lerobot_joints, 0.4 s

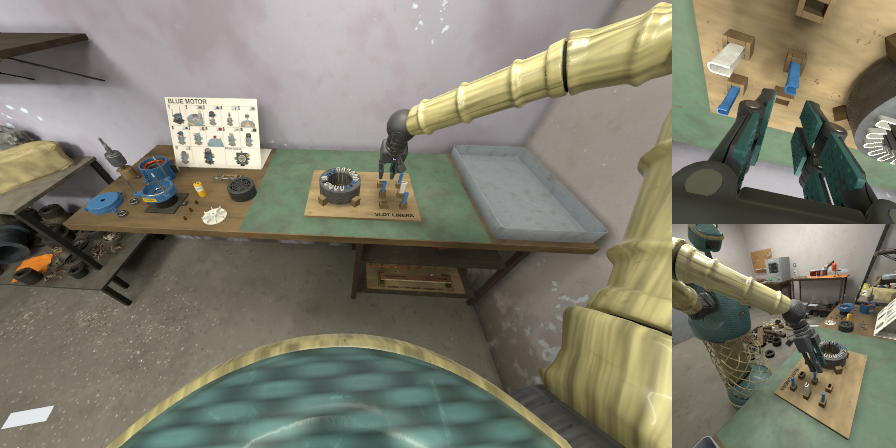R joints 132 34 33 104 -86 -44 69, 835 -246 130, 40 -5 -91, 13 99 0, 28. Torso joints 621. Base. Camera 129 -6 618, 67 -5 -74, -7 -100 0
{"j1.pos": 131.8, "j2.pos": 33.5, "j3.pos": 32.5, "j4.pos": 104.3, "j5.pos": -85.5, "j6.pos": -43.9, "j7.pos": 68.5, "grip.pos": 25, "t1.pos": 620.9, "forward.pos": 0.0, "left.pos": 0.0, "turn_left.pos": 0.0}

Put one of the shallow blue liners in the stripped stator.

{"j1.pos": 130.7, "j2.pos": 32.9, "j3.pos": 31.8, "j4.pos": 104.1, "j5.pos": -86.8, "j6.pos": -42.5, "j7.pos": 69.8, "grip.pos": 25, "t1.pos": 620.9, "forward.pos": 0.0, "left.pos": 0.0, "turn_left.pos": 0.0}
